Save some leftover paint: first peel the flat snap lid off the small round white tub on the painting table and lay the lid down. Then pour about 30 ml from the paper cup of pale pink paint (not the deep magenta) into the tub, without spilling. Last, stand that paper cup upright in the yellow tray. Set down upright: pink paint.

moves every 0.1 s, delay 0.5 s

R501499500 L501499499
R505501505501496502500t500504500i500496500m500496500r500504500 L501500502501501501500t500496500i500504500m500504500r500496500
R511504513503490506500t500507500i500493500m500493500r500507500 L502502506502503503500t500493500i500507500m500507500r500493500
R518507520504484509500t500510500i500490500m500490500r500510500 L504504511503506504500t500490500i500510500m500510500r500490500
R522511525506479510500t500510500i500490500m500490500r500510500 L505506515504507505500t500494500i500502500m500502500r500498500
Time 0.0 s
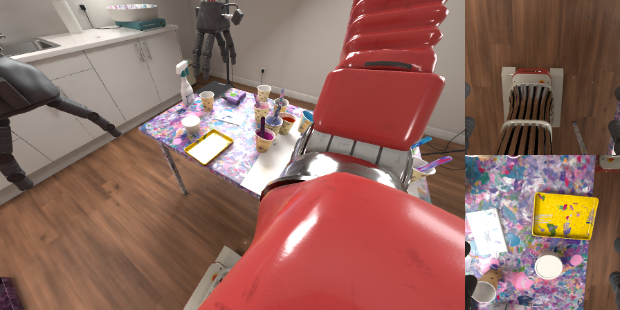C548 R488544387500600500446500416126t518426647i518574647m482574647r482426647e556477343 L425551301500600500554500584126t518574647i518426647m482426647r482574647e401503223

R522514526508477511500t500503501i500495501m500495501r500505501 L505508517504508506500t500492502i500514503m500514503r500486503
R519516524510477510500t500512503i500479503m500479503r500520503 L505508517505509506500t500504500i500501500m500501500r500499500
R517518522511476509500t500497499i500499499m500499499r500501499 L505509518506509506500t500501499i500503499m500503499r500497499
R515519520512477508500t500499498i500501498m500501498r500499498 L506509518506509506500t500500499
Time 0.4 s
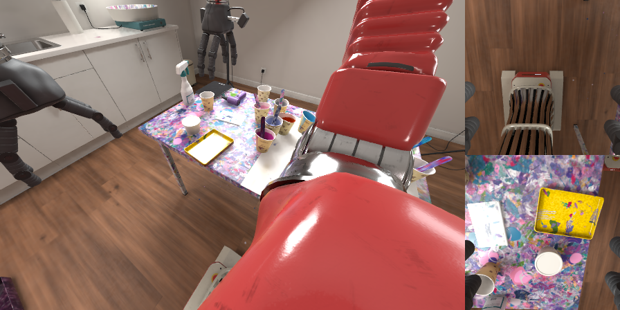C548 R490545391494600502455499411120t518432647i518568647m482568647r482432647e561479344 L426552303497600502556500583121t518569647i518432647m482432647r482568647e402503224

R512521518513477507500t500498498 L505509518506509506500t500496499i500500499m500500499r500500499
R509522516513477506500t500510501i500486500m500486500r500514500 L506509519507509506500t500487502i500517502m500517502r500483502
R506522513514477505500t500502500i500501500m500501500r500499500 L505509518507509506500t500499500i500500499m500500499r500500499
R504522511515477505500 L505509518507509505500i500497499m500497499r500503499
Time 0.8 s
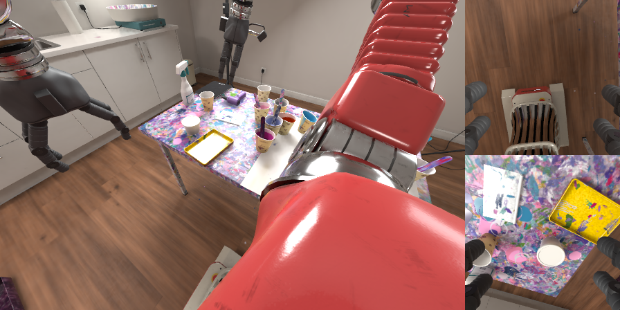C548 R498552402476597509488506401095t518442649i518554649m482554649r482446649e577495348 L427556310490599509567500575108t518564648i518440648m482440648r482560648e404504228

R502521509515478505500 L505509518507509505500
R499521508516479504500 L505509518507509505500
R495522507517479503500 L506510519507509504500r500501500
R492521505517479503500 L506510519507509504500
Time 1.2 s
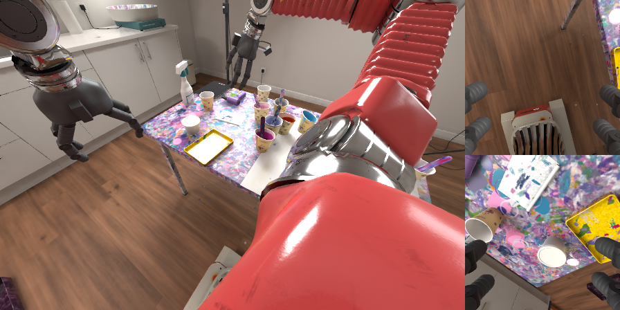C548 R502562410461591516521525406092t518444648i518552647m482552647r482448647e587509348 L429560319483596520576500565095t518557648i518446648m482446648r482554648e406506232

R490520503518479503500 L505509520508510504500
R488519502519479502500 L505509520508510504500
R486518500519480502500 L505510519508509503500
R483517498519481502500 L506510519508509503500
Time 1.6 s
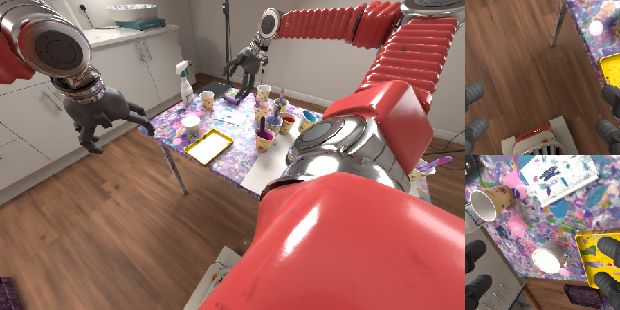C548 R502571415449583521547548426101t518441647i518558647m482558647r482441647e591514346 L431565328479592532584500554106t518561647i518439646m482439646r482561646e407509235

R481515497519482501500 L506510519508509503500
R481514497520482501500 L505509520508509503500
R479513495521481501500 L505510520508509502500
R477511494521482501500 L506510520509509502500
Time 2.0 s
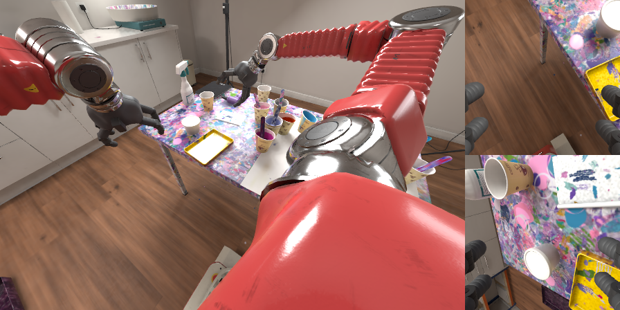C548 R496580416438575525564566460102t518441647i518559647m482559647r482441647e592519347 L433570337480587545591500541106t518561647i518439646m482439646r482561646e408513238

R477509493521484501500 L506510520509509502500
R477508492522484500500 L506510520508509501500
R478507492522485500500 L506510520508509501500
R479507491523486500500 L506510520509509501500
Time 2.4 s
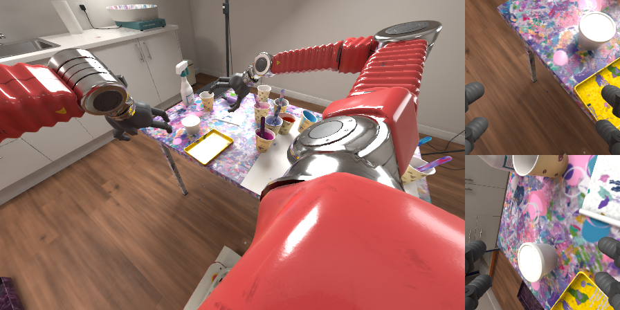C548 R487588415429565527568573500102t518441647i518559647m482559647r482441647e591525349 L435574347483580557596500528106t518561647i518439646m482439646r482561646e408518240

R481507491524486500500 L506509518508508501500
R481508490525487499500 L505508517507507500500
R485506493521490499500 L504505513505505500500
R490504494514494499500 L502503506503503500500
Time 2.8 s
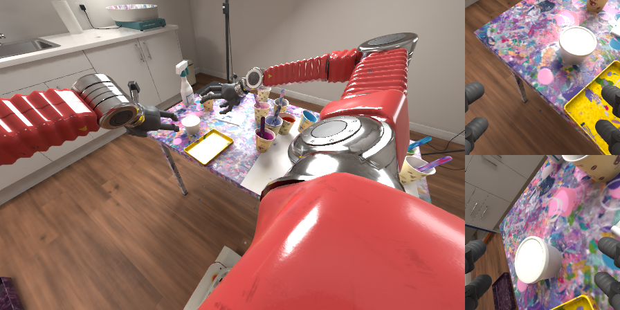C548 R477592412422556528562567540102t518441647i518559647m482559647r482441647e588530353 L438579356490572568599500514106t518561647i518439646m482439646r482561646e409525242

R493502496511496500500 L501501503502502500500
R494502496510496500500e494499504 L501501503502502500500e499503500
R493502496509496499500e495499504 L502500503502502500500e500501502
R493503495512496498500e494501504 L501499502e501500502
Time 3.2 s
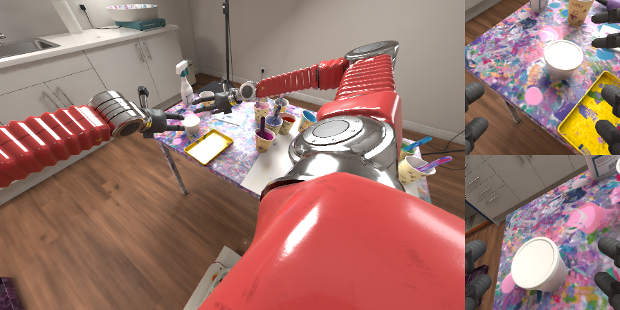C548 R468595408416546530551546572102t518441647i518559647m482559647r482441647e584534355 L440583364498565576600500503106t518561647i518439646m482439646r482561646e410532244

R490506493518495498500e493507505 L501500501
R490507493521495497500e493510505
R491504494519495497500
R495503496513497498500
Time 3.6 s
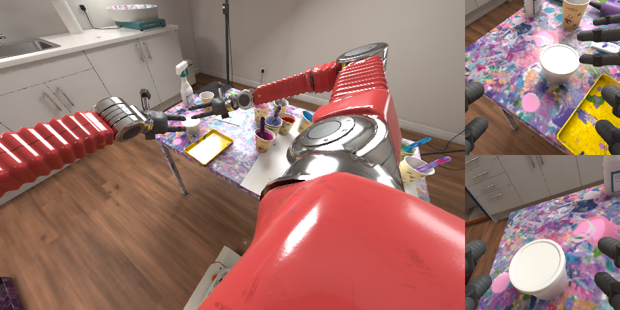C548 R464598407414541531546532583102t518441647i518559647m482559647r482441647e582536357 L441585366501562579600500499106t518561647i518439646m482439646r482561646e410535245

hold
hold
hold
hold
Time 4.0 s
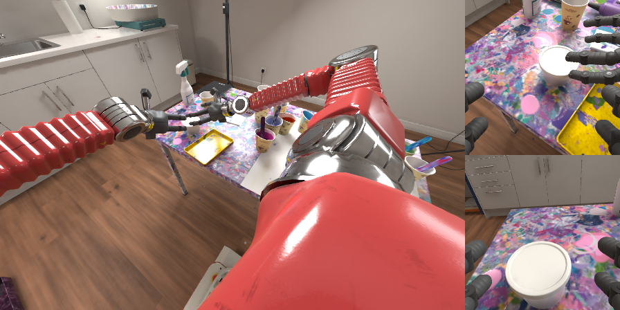C548 R460600404413536535540508591102t518441647i518559647m482559647r482441647e579538359 L441585367501562579600500499106t518561647i518439646m482439646r482561646e411534245

hold
R501497499 L501497500
hold
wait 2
R495513500500500499500t500501500i500499500m500499500r500501500
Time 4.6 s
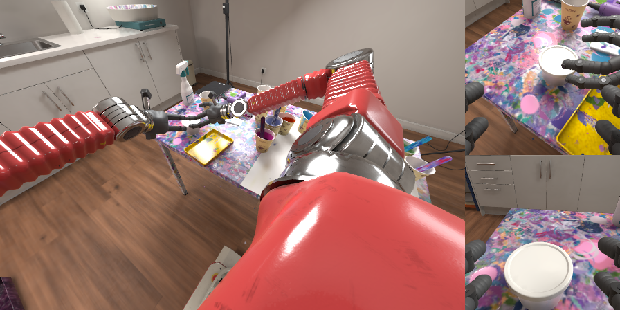C548 R459601404413534536539500592102t518441647i518559647m482559647r482441647e578540359 L441585367501562579600500499106t518561647i518439646m482439646r482561646e411534245

R489527500t500504501i500495501m500495501r500505501
R487531502t500501500i500499500m500499500r500501500
R487529503
R489522503
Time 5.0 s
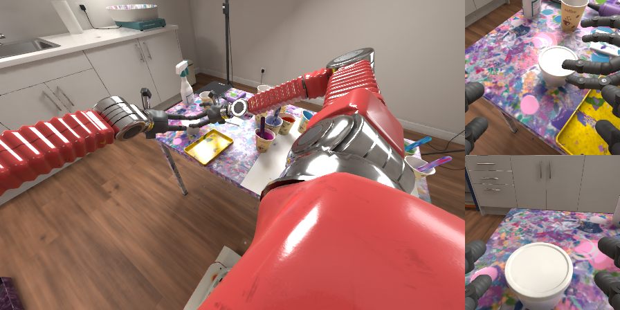C548 R460600404413534536539500592102t518441647i518559647m482559647r482441647e578539359 L441584367501562579600500499106t518561647i518439646m482439646r482561646e411534245

R492515503
R496507502
hold
hold
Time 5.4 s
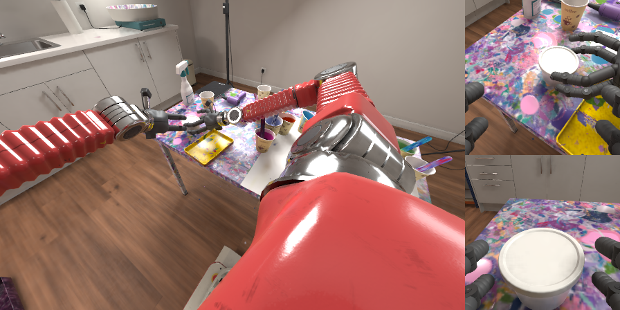C548 R455612404413535536539500592097t518443647i518556647m482556647r482443647e574547361 L441585367501562579600500499106t518561647i518439646m482439646r482561646e411534245

hold
R500499500t500503500i500497500m500497500r500503500
Rt500506500i500494500m500494500r500506500
Rt500509500i500491500m500491500r500509500
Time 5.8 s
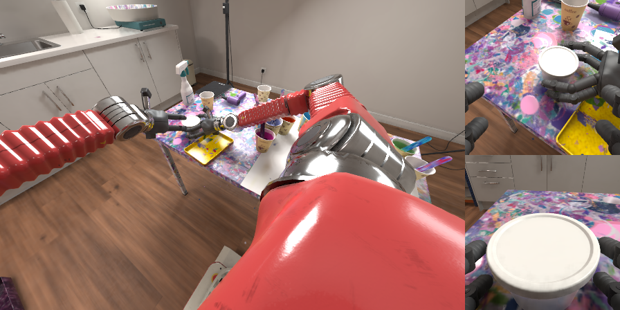C548 R451618405413535536539500592099t518442647i518558647m482558647r482442647e570555361 L441584367501562579600500499106t518561647i518439646m482439646r482561646e411534245

Rt500510500i500489500m500489500r500511500
Ri500489500m500489500r500511500
Rt500505500i500489500m500489500r500511500
Rt500492500i500502500m500489500r500512500
Rt500497500i500496500m500497500r500503500
Rt500505500i500488499m500492499r500508499
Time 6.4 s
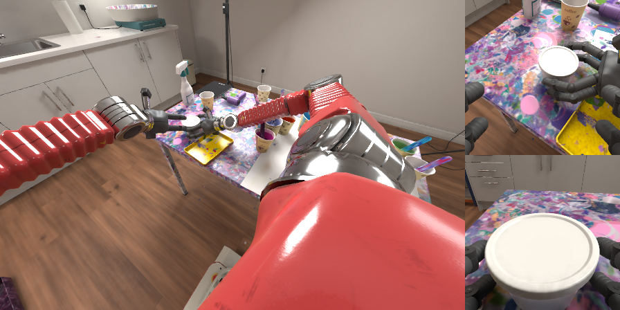C548 R451618406413535536539500592089t518448647i518552647m482552647r482447647e570555361 L441584367501562579600500499106t518561647i518439646m482439646r482561646e411534245

Rt500514499i500478497m500483497r500518497
Rt500513500i500478497m500481497r500521497
Rm500481497r500520497
R500492496500499500500i500478497r500520497
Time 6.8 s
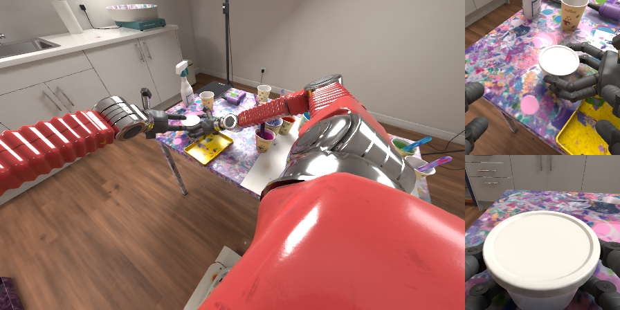C548 R451618406413535536539500592077t518452647i518545647m482541647r482459647e570555361 L441584367501562579600500499106t518561647i518439646m482439646r482561646e411534245

R499482491
R497475481
R494476469501499501500
R491482461501499502500
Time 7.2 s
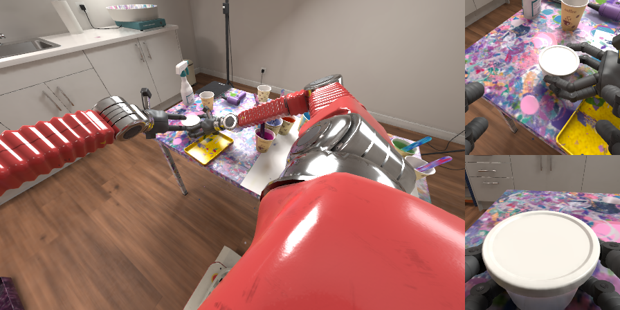C548 R451618406413535536539500592073t518454646i518543647m482539646r482460647e570555361 L441584367501562579600500499106t518561647i518439646m482439646r482561646e411534245

R489489455501498503500
R490495453501498503500
R490498455501498502500
R491500461
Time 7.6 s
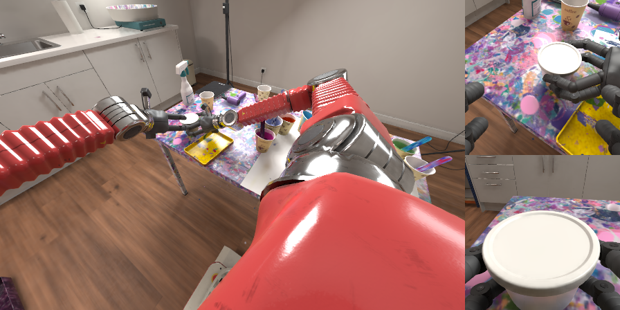C548 R451612401413535536538500593073t518454647i518543647m482539646r482460647e571551362 L441584367501562579600500499106t518561647i518439646m482439646r482561646e411534245

R493500469500499502500
R497499481 L502502498
R499498491 L504507496499502500500
L503508495
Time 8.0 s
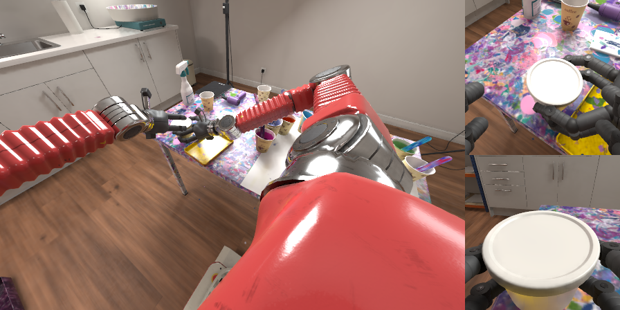C548 R447607383411531534536500593073t518454647i518543647m482539646r482460647e572550362 L441584367501562579600500499106t518561647i518439646m482439646r482561646e411534245

L501503498
L501500499
hold
hold
